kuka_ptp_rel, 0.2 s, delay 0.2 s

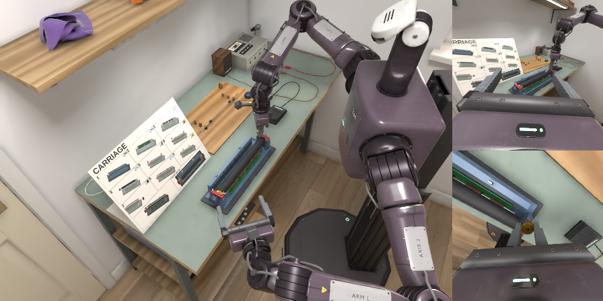R joints 114 47 -120 120 -71 8 -31, 409 -192 95, 0 0 -100, 19 -98 0, 24. L joints -28 64 36 112 -50 51 -129, 442 276 268, 36 -93 -9, -93 -36 1, 110. Torso joints 688. Base. Camera 384 748 1032, 12 -66 -75, -99 -12 -5

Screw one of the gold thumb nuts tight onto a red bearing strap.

R: PTP_REL {A1 -0.92, A2 0.48, A3 1.12, A4 0.05, A5 -0.81, A6 -0.44, A7 21.86}
R: GRIP(0.3)
L: PTP_REL {A1 0.04, A2 0.01, A3 -0.04, A4 0.03, A5 0.03, A6 -0.05, A7 0.05}
